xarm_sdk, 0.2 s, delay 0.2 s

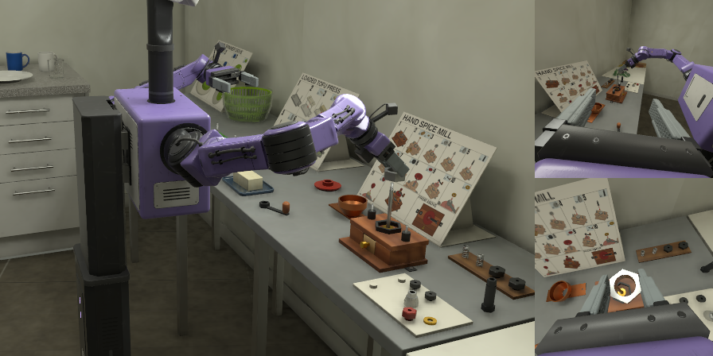R 577 -257 246, 73 3 -69, 4 -100 1, 49. L 371 323 344, 31 -95 -7, -95 -31 -7, 94. Base. Camera -345 -1723 784, 35 88 -32, 93 -36 3
right.set_servo_cartesian([576.9, -256.9, 245.8, 179.5, -46.7, 2.8])
right.set_gripper_position(445)
left.set_servo_cartesian([371.1, 322.9, 343.8, -136.4, -84.5, -115.7])
left.set_gripper_position(850)
base.move(0.0, 0.0, 0.0)

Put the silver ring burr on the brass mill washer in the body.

right.set_servo_cartesian([590.5, -228.2, 214.2, 179.6, -47.1, 4.3])
right.set_gripper_position(355)
left.set_servo_cartesian([370.7, 322.6, 344.1, -136.1, -84.5, -116.0])
